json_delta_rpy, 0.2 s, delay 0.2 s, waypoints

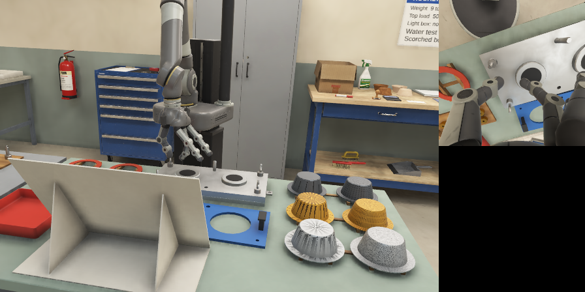R 372 186 105, -1 7 -100, 3 100 7, 32, tips 0 -29 176, 30 125 157, 0 26 178, -30 125 157. Base. Camera 1376 878 549, -84 -43 -32, -47 88 4

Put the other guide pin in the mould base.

{"arm": {"position": {"x": 59.7, "y": -82.2, "z": -0.8}, "rotation": {"roll": -0.1, "pitch": -0.3, "yaw": -0.1}, "grip": 0.20, "thumb": {"thumb_x": 0.0, "thumb_y": 0.4, "thumb_z": -0.1}, "index": {"index_x": 0.0, "index_y": -0.2, "index_z": 0.2}, "middle": {"middle_x": 0.0, "middle_y": -0.3, "middle_z": -0.1}, "ring": {"ring_x": 0.0, "ring_y": -0.2, "ring_z": 0.2}}}
